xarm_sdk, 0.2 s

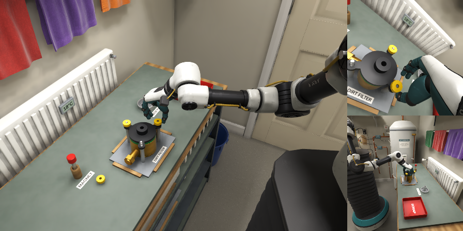R 429 -439 128, 0 0 -100, 91 -43 0, 39, tips 15 18 125, 23 71 125, 7 71 125, -10 40 66, -21 39 59. Base. Camera 336 234 756, 3 -74 -67, -100 -6 2
arm.set_servo_cartesian([429.4, -439.2, 128.4, 180.0, 0.2, 64.8])
arm.set_gripper_position(345)
arm.move_thumb(14.7, 17.5, 124.9)
arm.move_index(23.4, 71.4, 125.4)
arm.move_middle(6.8, 71.5, 125.3)
arm.move_ring(-9.7, 40.4, 65.7)
arm.move_little(-21.3, 38.6, 59.3)
base.move(0.0, 0.0, 0.0)

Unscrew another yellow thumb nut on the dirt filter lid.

arm.set_servo_cartesian([450.1, -448.7, 129.1, 179.9, 0.1, 64.8])
arm.set_gripper_position(310)
arm.move_thumb(14.7, 22.5, 123.9)
arm.move_index(23.4, 71.6, 125.4)
arm.move_middle(6.7, 71.2, 125.3)
arm.move_ring(-9.7, 40.4, 65.3)
arm.move_little(-21.1, 38.5, 59.0)
base.move(0.1, -0.2, 0.0)
